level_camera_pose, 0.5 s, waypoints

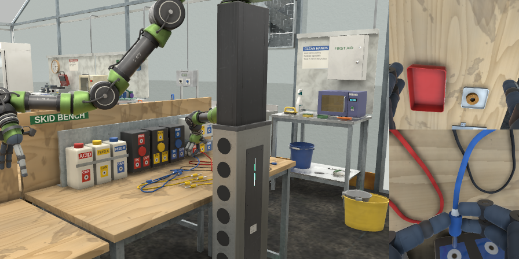R -19 500 2100, -24 97 -6, -56 -19 -80, 8, tips 0 -12 127, 12 12 130, -12 14 131. L -605 325 1203, 0 100 0, 75 0 -66, 126, tips 0 75 145, 12 -74 147, -12 -74 147. Base. Camera 546, 0 16 99, 100 0 0
R495625775476597494444481420008t500500500i500500500m500500500 L349581551500600500575500434126t500500500i500500500m500500500 B500500500

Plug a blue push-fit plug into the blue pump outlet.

R491625778473595485445472421000t500510494i500491496m500489494
